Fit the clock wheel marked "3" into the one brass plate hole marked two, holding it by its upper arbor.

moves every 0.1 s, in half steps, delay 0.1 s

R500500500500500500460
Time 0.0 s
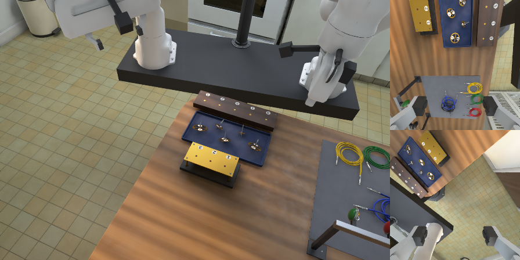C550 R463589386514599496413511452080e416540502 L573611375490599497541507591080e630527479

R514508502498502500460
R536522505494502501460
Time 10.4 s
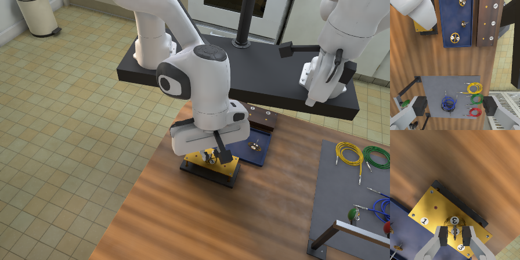C550 R517658359508597475405500469020e449553450 L573611375490599497542507591080e630527479

R494446515
R490420529
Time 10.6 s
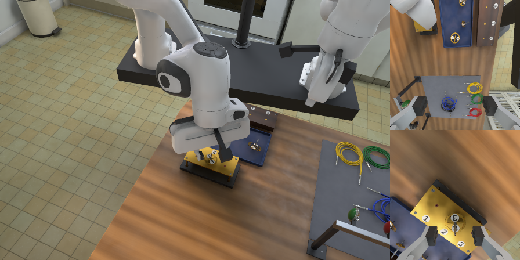C550 R517656360508597475405500469050e448551451 L573611375490599497542507591080e630527479

R486416538
R488432541
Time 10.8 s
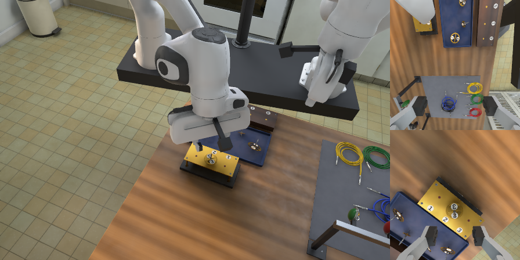C550 R515647363508596475405500469050e448546458 L573611375490599497542507591080e630527479

R490460529
R494484513
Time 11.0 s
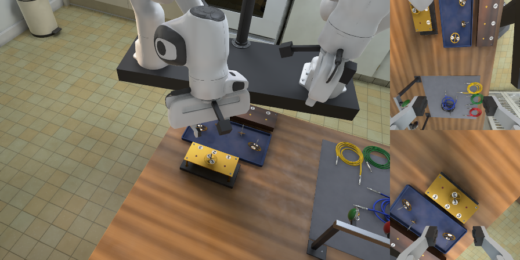C550 R514639367508596475405500469050e448540465 L573611375490599497541507591080e630527479

hold
hold
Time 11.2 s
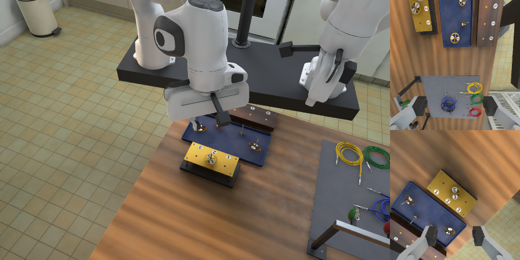C550 R513637369508596475405500469050e449538468 L573611375490599497541507591080e630527479

hold
hold
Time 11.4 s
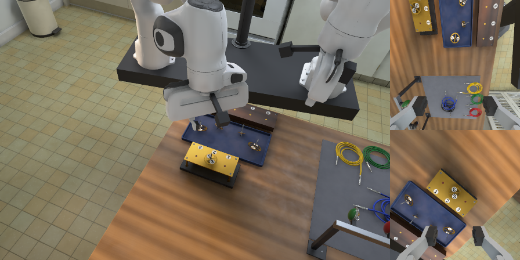C550 R513637369508597475405500469050e449538468 L573611375490599497542507591080e630527479

hold
hold
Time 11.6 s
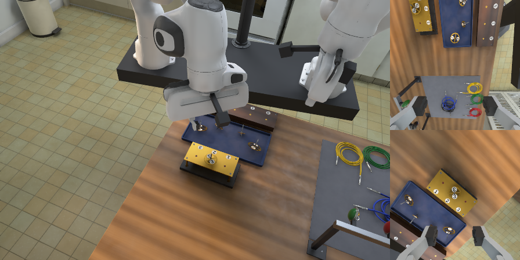C550 R513637369508597475405500469050e449538468 L573611375490599497542507591080e630527479

hold
hold
